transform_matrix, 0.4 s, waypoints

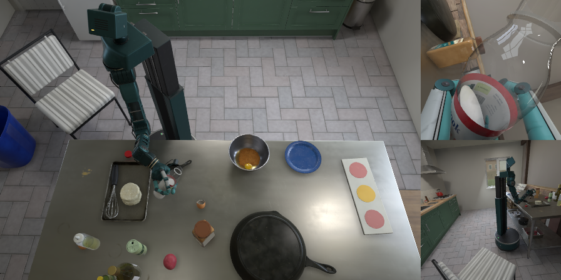R 287 545 1088, 31 94 13, 64 -30 71, 8, tips 0 -24 148, 5 3 145, -6 3 146. Base. Camera 399 979 2306, -31 -36 -88, -72 69 -2
matrix: -0.708 0.636 0.306 0.287 0.136 -0.303 0.943 0.545 0.693 0.710 0.128 1.088; gripper: 0.008; thumb: 0.000 -0.024 0.148; index: 0.005 0.003 0.145; middle: -0.006 0.003 0.146
base: 0.000 0.000 0.000

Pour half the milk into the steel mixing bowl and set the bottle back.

matrix: -0.767 0.622 0.158 0.197 0.085 -0.144 0.986 0.603 0.636 0.770 0.058 1.081; gripper: 0.009; thumb: 0.000 0.000 0.134; index: -0.013 -0.013 0.129; middle: 0.014 -0.015 0.127
